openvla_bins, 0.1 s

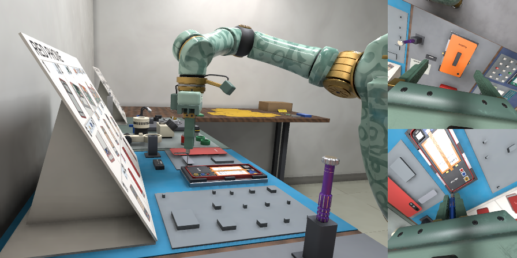R -11 32 641, -4 98 17, -9 17 -98, 13. L 232 -29 147, -4 98 18, 40 18 -90, 110. Base. Camera 221, 5 -98 -18

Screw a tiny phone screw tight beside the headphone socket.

128 128 128 128 124 127 1 128 128 128 128 128 128 255 128 128 128
